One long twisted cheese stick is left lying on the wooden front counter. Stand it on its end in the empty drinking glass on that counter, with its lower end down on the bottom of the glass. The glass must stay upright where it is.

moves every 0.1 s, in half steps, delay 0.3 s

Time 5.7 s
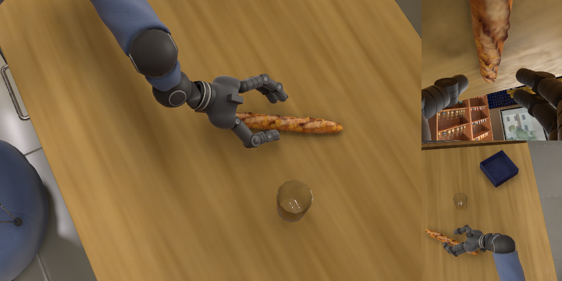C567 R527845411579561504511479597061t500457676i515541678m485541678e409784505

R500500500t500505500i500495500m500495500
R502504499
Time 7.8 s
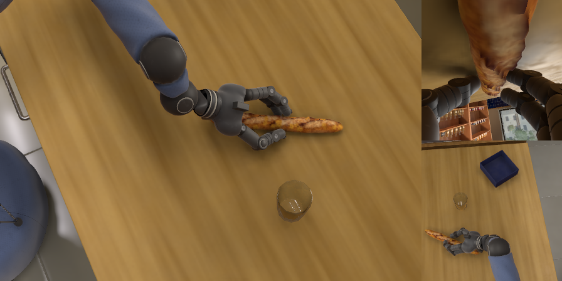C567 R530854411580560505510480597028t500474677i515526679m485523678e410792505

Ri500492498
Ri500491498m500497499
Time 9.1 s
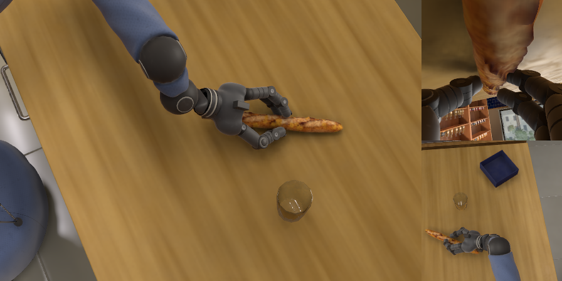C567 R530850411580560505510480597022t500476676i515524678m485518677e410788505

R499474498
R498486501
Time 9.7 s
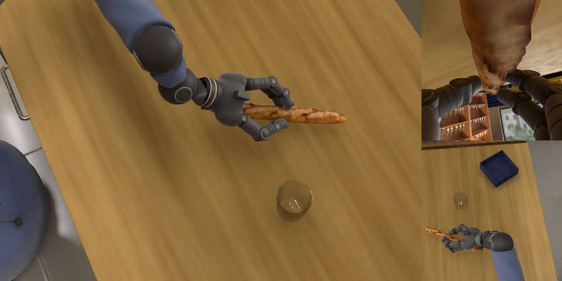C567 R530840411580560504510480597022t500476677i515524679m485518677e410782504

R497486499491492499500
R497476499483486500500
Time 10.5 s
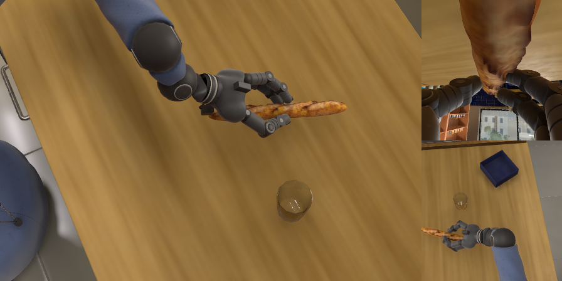C567 R530834410579561506491502600022t500476677i515524679m485518677e412779502

R495454472456460498500i500491498m500496499e510396451
R494454470456460498500e512412450
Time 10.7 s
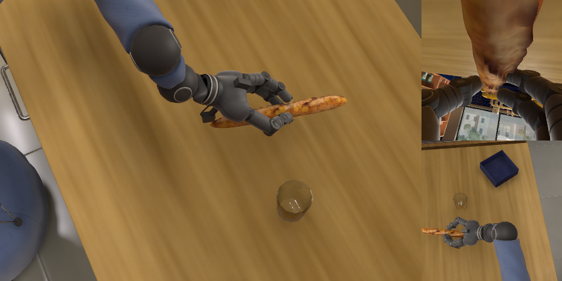C567 R530829408579561508476518596022t500476677i515524679m485518677e414772499

R493456466455460496500e510412444
R494458464455458496500e514424443
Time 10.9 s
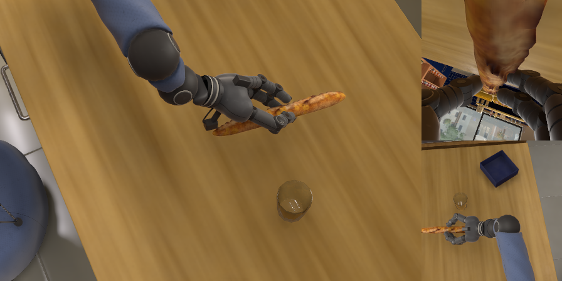C567 R530824404578562510460536584021t500477677i515524679m485518677e415755492

R495458461457460496500e511418435
R494460459457460496500t500506498i500492497m500498499e511430437
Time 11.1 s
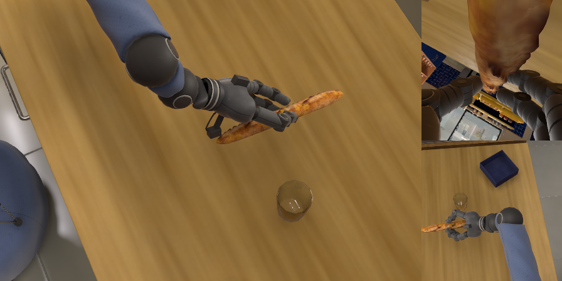C567 R530820402577563511452546575021t500477677i515524679m485517677e415750490

R494460457457458496500t500505498e507424432
R494462457457458494500e512442435
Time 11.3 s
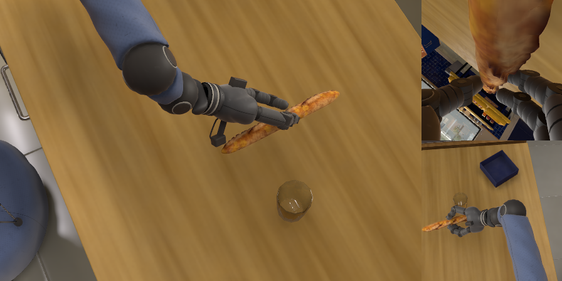C567 R529816397576563513441560554021t500477677i515523679m485517677e416736481

R495464457458460493500e510442433
R495468455458460493500t500507498e507444432
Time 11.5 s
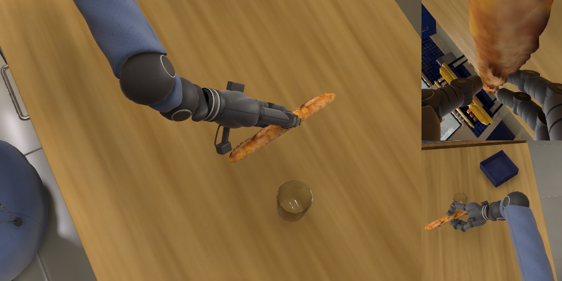C567 R529813393576564514437566540021t500477677i515523679m485517677e416732477

R493466455458458493500e510452433
R493468455458458493500e506450429
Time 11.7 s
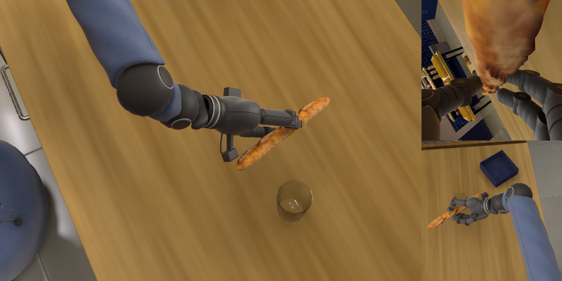C567 R529809388575564516434573515021t500477677i515523679m485517677e417722467

R495468457458458491500i500492497e508458434
R494470457458458491500m500497499e505456431
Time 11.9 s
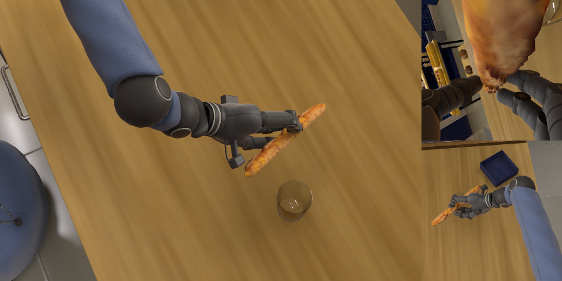C567 R528806383574565517435576494021t500477677i515523679m485517677e417716460

R494474457458458493500e503460432
R494474459459458490500e510474440
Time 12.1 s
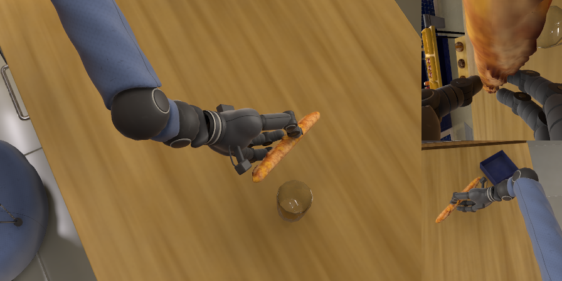C567 R528802378573565519440575472021t500477677i515523679m485517677e417710453

R494476459459458490500e517490450
R494480464459458490500e504474440
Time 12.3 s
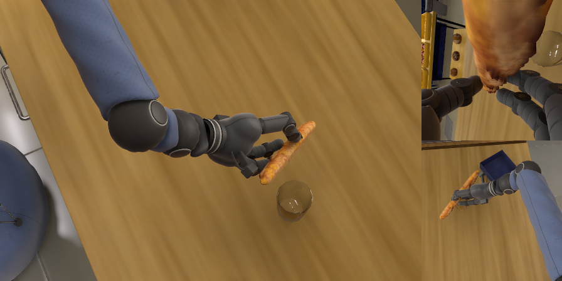C567 R528800374572566520448571453021t500477677i515523678m485517677e416705447

R495480467459456490500e504474440
R494480468461456488500e510484449
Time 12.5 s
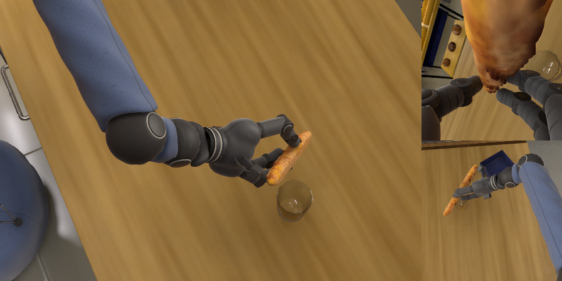C567 R527798369571567521459564435021t500477677i515523678m485517677e417704442

R494486470461456490500e504480445
R497488475461456488500e501482448
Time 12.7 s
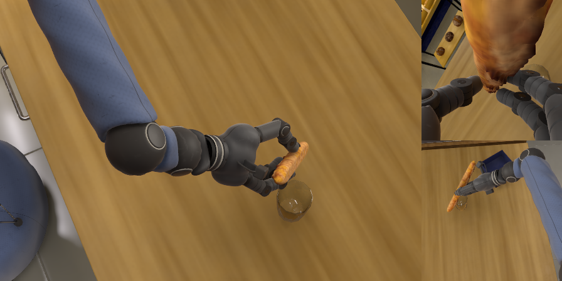C567 R527797367571567522468558425021t500477677i515523678m485517677e416702439

R495486476461456488500e511496463
R495490483461458488500e507494465
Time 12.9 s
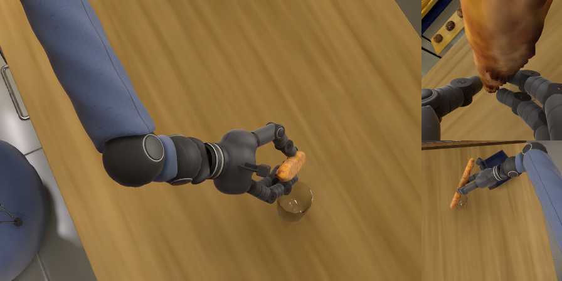C567 R527796363569568524487544411021t500477677i515523678m485517677e416698431

R497492488463458489500e498484458
R496494491468464489500e504492466
